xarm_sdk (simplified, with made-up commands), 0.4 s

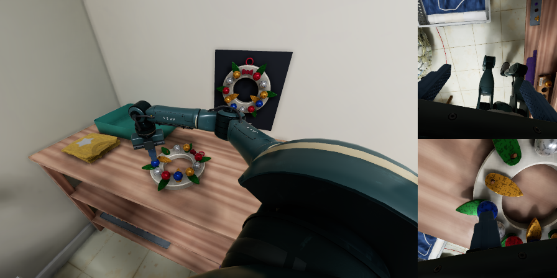R 563 -281 78, 0 1 -100, -52 -86 0, 0. L 361 207 345, 0 0 -100, 0 -100 0, 110. Base. Head -50 35. Camera 85 -67 503, 53 -63 -57, -77 -64 0
right.set_servo_cartesian([563.2, -280.7, 78.3, -179.8, 0.2, -31.0])
right.set_gripper_position(0)
left.set_servo_cartesian([361.5, 206.5, 345.5, 179.9, 0.0, 0.1])
left.set_gripper_position(850)
base.move(0.0, 0.0, 0.0)
head.move(-50.1, 35.0)

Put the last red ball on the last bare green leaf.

right.set_servo_cartesian([555.5, -287.3, 92.2, -179.8, 0.4, -31.8])
right.set_gripper_position(4)
left.set_servo_cartesian([362.0, 206.2, 346.3, 180.0, 0.0, 0.0])
base.move(0.2, 0.0, 0.0)
